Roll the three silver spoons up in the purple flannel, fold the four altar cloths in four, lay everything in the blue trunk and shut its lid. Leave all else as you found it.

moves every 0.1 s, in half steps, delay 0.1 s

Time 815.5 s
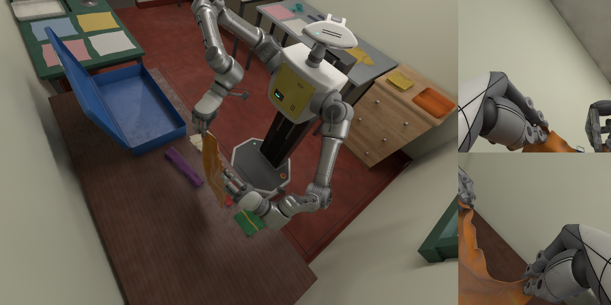C557 R493654368486597481441476423000t517544635i526555636m507552635r489546560e490596480 L516656326430512570551578537000t517457636i526445636m507447637r489454560e634708331

R476510504496504505500t502517494 L470498496494494475500t502481494
R476510504495504503500t502517494 L471502498496496476500t502481493
R473510505495504503500t502517494 L471502498495496478500t502482493
R472512506495504503500t502517494 L468504498493496477500t502482494
R472510506495504503500t502517494 L468504498494494475500t502481494
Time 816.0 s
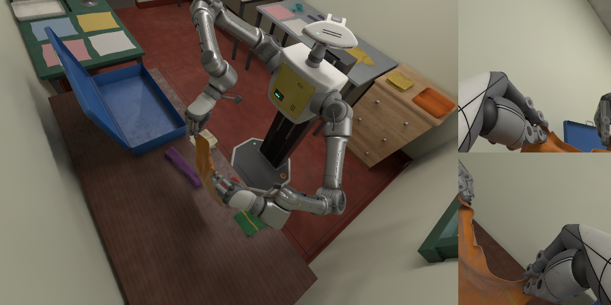C557 R486658368482596478439472426000t517544635i526555636m507552635r489546560e489598481 L508658324432530567565567536000t517457636i527445636m507447637r489454560e635692322

R472510506495506503500t502517494 L467504500496494476500t502481494
R472508506495506506500t502517494 L467504500495496478500t502481494
R472510506495504506500t502517494e498506499 L467506500495496478500t502482494
R472510506495504503500t502517494 L467506500495496478500t502482494
R472508506495504503500t502517494 L466506501495496478500t502482494
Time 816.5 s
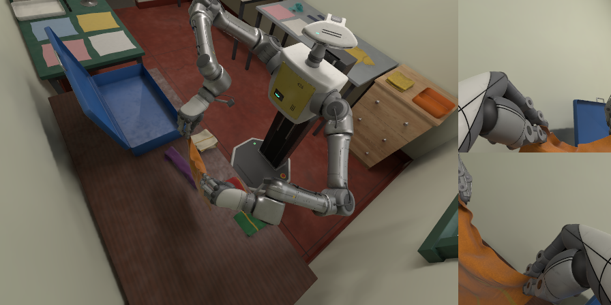C557 R478661368477594475437466430000t517544635i526555636m507552635r489546560e488599482 L499661322438547563577553536000t517457636i527445636m507447637r489454560e631679317

R471508508496506505500t502517494 L464506500495496478500t502482494
R472508506496504505500t502517494 L468508502493496479500t502482494
R483504505t502517494 L480502502496496486500t502482494
Rt502517494 Lt502482494
Rt502517494 L503496502t502482494
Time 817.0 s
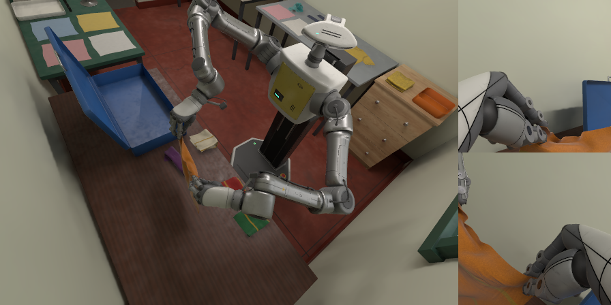C557 R472663369474593473436462433000t517544635i526555636m507552635r489546560e487601483 L492663322445559560584541536000t517457636i527445636m507447637r489454560e624672316

Rt502517494 Lt502482494
Rt502517494 Lt502482494
Rt502517494 Lt502482494
R499498502t502517494 L498498506t502482494
Rt502517494 Lt502482494
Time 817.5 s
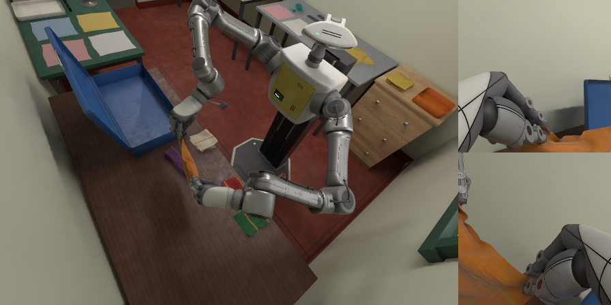C557 R472663369474593473436462433000t517544635i526555636m507552635r489546560e487601483 L492663322445559559583542536000t517457636i527445636m507447637r489454560e624672316

Rt502517494 Lt502482494
Rt502517494 Lt502482494
Rt502517494 Lt502482494
Rt502517494 Lt502482494
Rt502517494 Lt502482494
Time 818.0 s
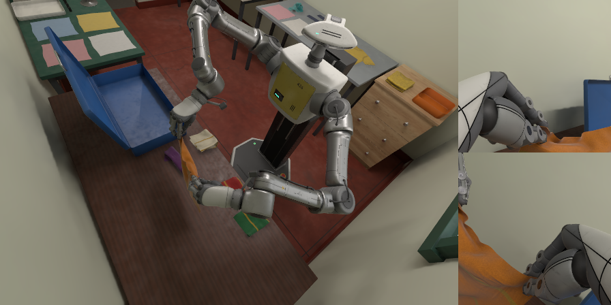C557 R472663368474593473436462433000t517544635i526555636m507552635r489546560e487601483 L492663322445559560583542536000t517457636i527445636m507447637r489454560e624672316

Rt502517494 Lt502482494
Rt502517494 Lt502482494
Rt502517494 Lt502482494
Rt502517494 Lt502482494
Rt502517494 Lt502482494
